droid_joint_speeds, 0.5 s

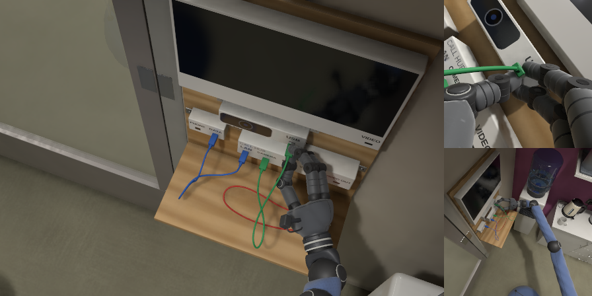R joints 87 -1 -48 36 -56 48 81, 1008 305 268, -14 98 15, 59 -3 81, 0, tips 0 -7 174, 15 14 178, -15 2 174. Torso joints 382. Base. Camera 804 -200 1398, 4 43 -90, 100 -8 1

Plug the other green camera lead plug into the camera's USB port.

[-0.43, 0.14, 0.43, 0.98, 0.25, -1.26, 0.40, 1.00, 0.000, 0.000, 0.000, 0.000, 0.000, 0.000, 0.000, 0.000, 0.000, 0.000, 0.000, 0.000, 0.000]
